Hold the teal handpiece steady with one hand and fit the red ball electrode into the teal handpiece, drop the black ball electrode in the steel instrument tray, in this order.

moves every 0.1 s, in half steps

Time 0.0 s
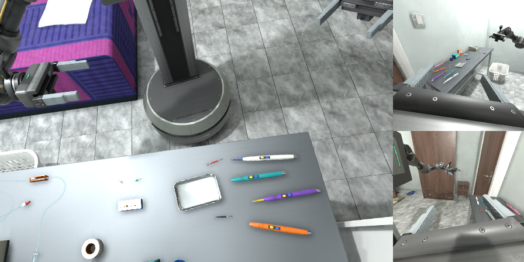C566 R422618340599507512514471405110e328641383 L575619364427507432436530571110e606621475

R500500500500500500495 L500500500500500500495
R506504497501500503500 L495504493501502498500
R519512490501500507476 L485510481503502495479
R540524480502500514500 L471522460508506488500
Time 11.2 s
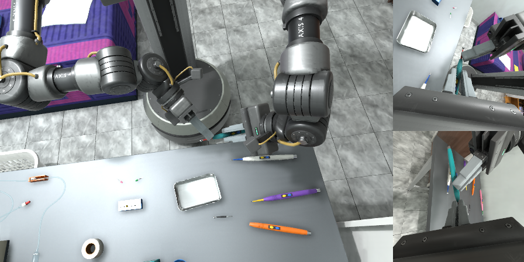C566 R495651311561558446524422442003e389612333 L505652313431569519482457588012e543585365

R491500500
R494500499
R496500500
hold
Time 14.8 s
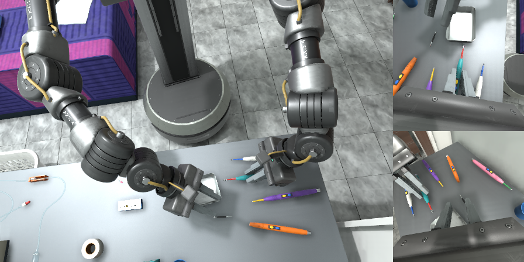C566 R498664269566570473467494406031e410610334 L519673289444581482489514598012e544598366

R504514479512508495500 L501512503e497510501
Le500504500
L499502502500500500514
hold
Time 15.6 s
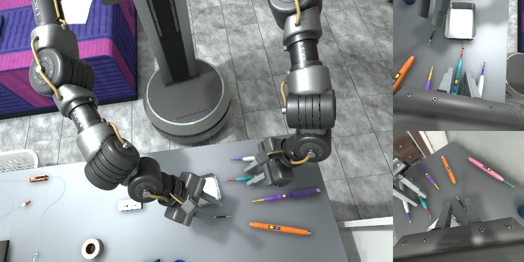C566 R498666266567569474463500407031e417608335 L520674290444581482489514598026e544599366

L507456504500500500503e541460508
L519438516e566446516
L542432533499500502510
L562438550
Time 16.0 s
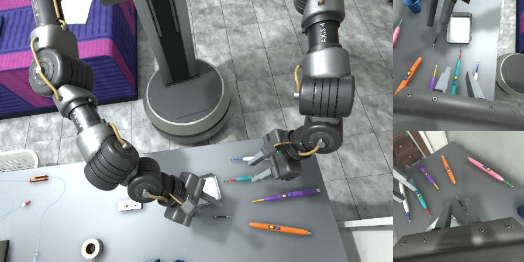C566 R498666266567569474463500407031e417608335 L523664292444581482489515598038e556590369

L574446561502500501509
L579450566
L567460557
L549472544
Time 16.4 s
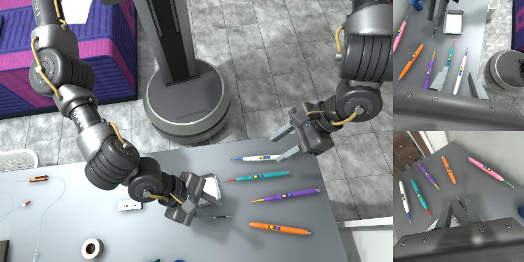C566 R498666266567569474464500407031e417608335 L538654304444581481489515598047e576582380

L529484526
hold
L504498502500500500503
hold
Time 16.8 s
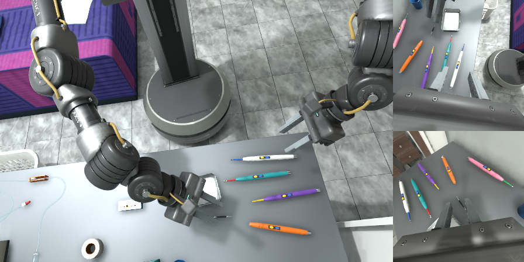C566 R498666266567569474463500407031e417608335 L541652307444581482489514598047e579581384

L500500500
hold
hold
hold
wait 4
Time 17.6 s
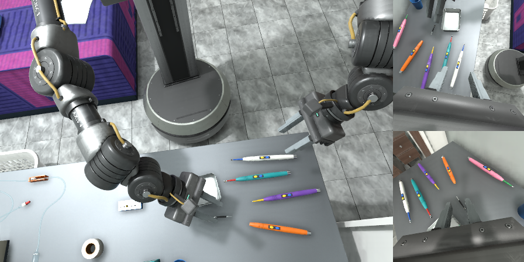C566 R498666266567569474464500407031e417608335 L541652307444581482489514598050e579581384

R506508497500500500495
R513516496500500500487
R521526495
R519524490500502500500e583484527
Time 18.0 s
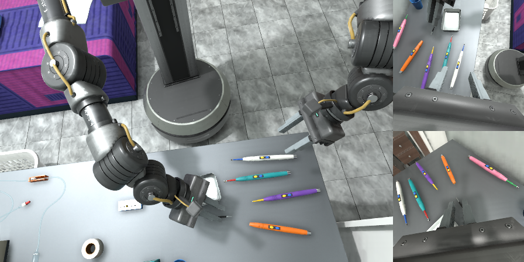C566 R501670265567569474464500407018e424607337 L541652307444581482489514598050e579581384

R518520487497502501500e562494523
R513520489e536510518
R508526497500500500500
R505522498
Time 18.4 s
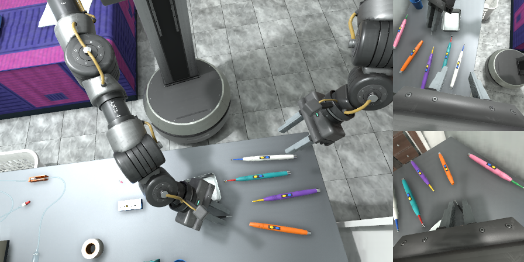C566 R503674264567569473463500407018e434608341 L541652307444581482489514598050e579581384

R504514500
R503508499
hold
hold
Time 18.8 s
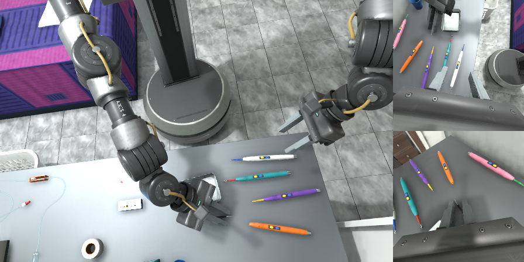C566 R503675264567569473463500407018e435610342 L541652307444581482489515598050e579581383

hold
R500502500e489498494
R500502500500500500482e485494490
R500500500e488496494
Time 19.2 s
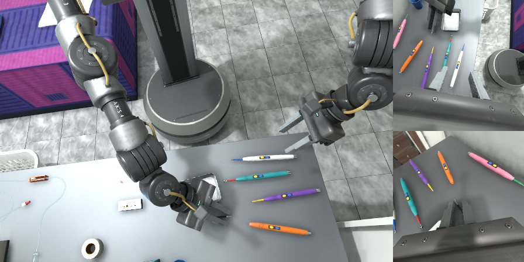C566 R503675264567569473463500407017e433609341 L541652307444581482489514598050e579581384

Re496498498
hold
hold
hold
hold
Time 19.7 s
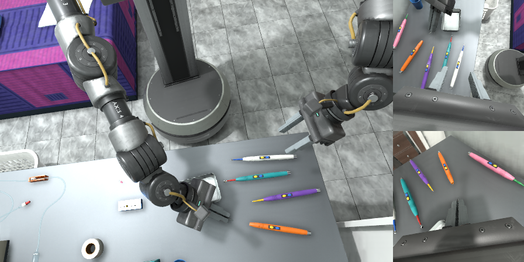C566 R504675264567569473463500407003e433609341 L542652307444581482489514598050e579581384

R500492500e483490489
R496480503e458478476
R487462511
R474450525
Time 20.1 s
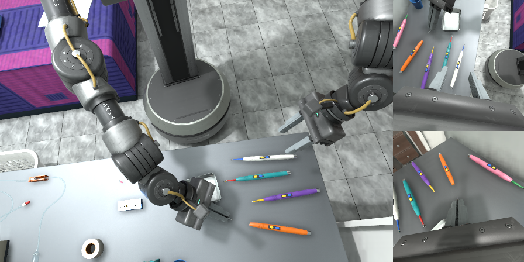C566 R503672264567569473463500407003e425605337 L542652307444581482489514598050e579581384

R453454543
R438470558
R434494563
R440514559
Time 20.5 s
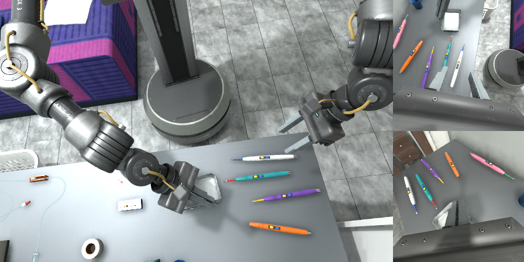C566 R493665274567569472463499407003e398602331 L541652307444581482489514598050e579581383

R455534544
R473542526
R486538513
R497524505
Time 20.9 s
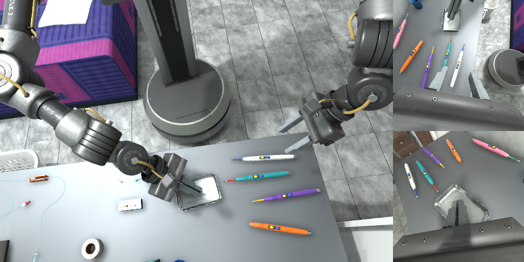C566 R486672280567569473463500407003e389606331 L541652307444581482489514598050e579581384

R499512502
hold
hold
hold
R500500500500500500515
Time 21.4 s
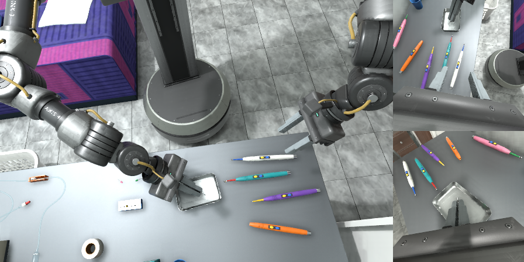C566 R486674280567569473463500407003e389607332 L541652307444581482489514598050e579581384

hold
hold
hold
R502492501
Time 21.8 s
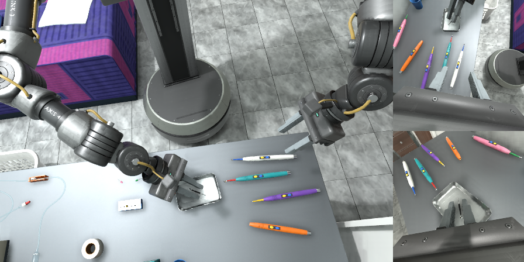C566 R486674280567569473463500407018e389607332 L541652307444581482489514598050e579581384

R502480501
R498460504500500500505
R492440512
R485422524500500500517
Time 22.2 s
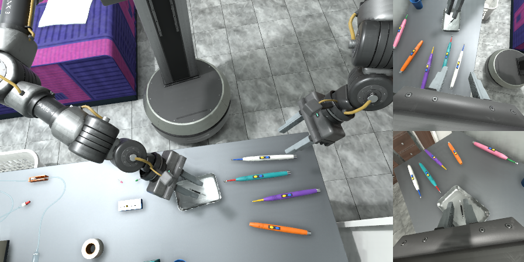C566 R486667281567569473463500407023e387603331 L542652307444581482489514598050e579581384

R477414535
R473416543500500500519
R472422546
R476432542502498501506
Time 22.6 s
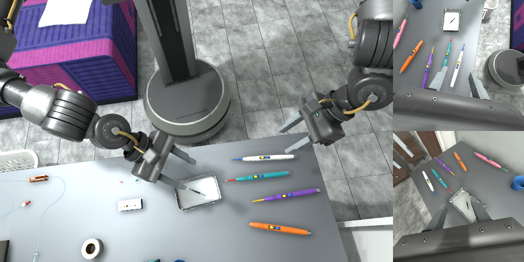C566 R481651289567569473463500407056e377594331 L541652307444581482489514598050e579581384

R483450529
R491472518
R496488507500500500500
hold
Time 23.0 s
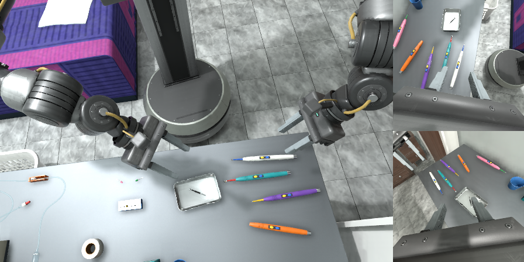C566 R478644293567569474463500407060e373590331 L541652307444581482489514598050e579581384

R500500500
hold
hold
hold
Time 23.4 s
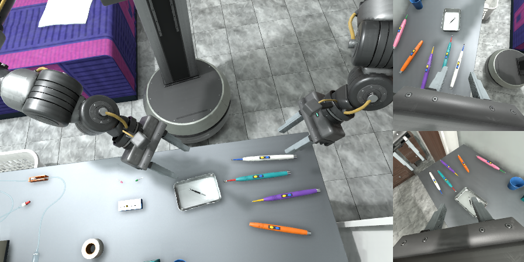C566 R478644293567569473463500407060e373590331 L541652307444581482489514598050e579581384

hold
hold
hold
hold
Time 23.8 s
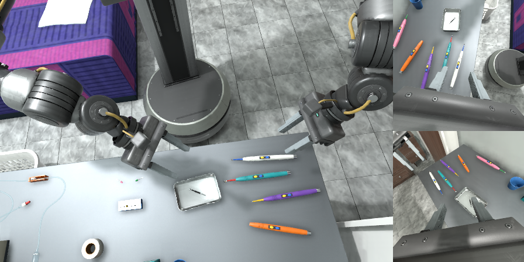C566 R478644293567569473463500407060e373590331 L541652307444581482489514598050e579581384

done
